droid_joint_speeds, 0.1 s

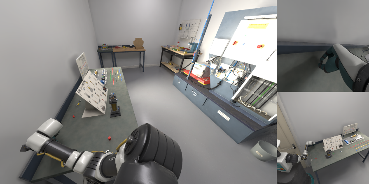R joints 32 -1 79 -7 -74 10, 610 -237 902, 0 0 -100, 99 -17 -1, 2, tips 15 33 124, 16 56 125, 6 44 64, -10 41 57, -21 41 52. Torso joints 391. Base. Head -74 35. Camera 23 -87 1510, 21 -79 -58, -96 -27 2

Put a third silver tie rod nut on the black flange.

[0.01, 0.55, 0.54, 0.85, -0.64, -0.55, 1.00, 0.000, 0.000, 0.000, 0.000, 0.000, 0.000, 0.000, 0.000, 0.000, -0.009, 0.008, -0.006, 0.000, 0.000, 0.000, 0.000, 0.000, 0.000, 0.00, 0.00, 0.00]
